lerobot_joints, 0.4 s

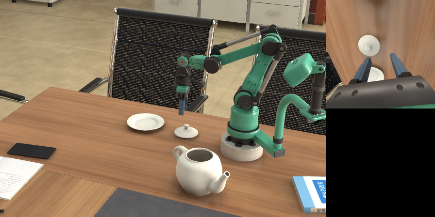R joints 43 -19 116 0 90 -7, 156 -147 125, 0 1 -100, 59 81 1, 42. Camera 896 1375 951, -36 -82 -44, -92 40 1
{"j1.pos": 43.4, "j2.pos": -18.7, "j3.pos": 116.5, "j4.pos": 0.3, "j5.pos": 90.1, "j6.pos": -7.1, "grip.pos": 56}

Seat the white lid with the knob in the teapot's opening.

{"j1.pos": 55.1, "j2.pos": -6.1, "j3.pos": 137.0, "j4.pos": 0.0, "j5.pos": 89.8, "j6.pos": -10.4, "grip.pos": 56}
